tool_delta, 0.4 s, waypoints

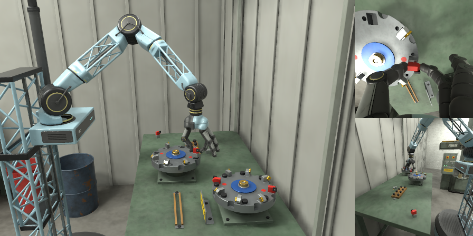R 77 586 1326, 1 100 0, 94 -1 -34, 26, tips 0 -26 175, 30 96 176, 0 24 177, -30 95 176. Base. Camera 1595, -1 31 95, 100 3 0

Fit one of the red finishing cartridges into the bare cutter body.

R501500510500500500486t500522492i500500500m500466485r500500500 B500500500
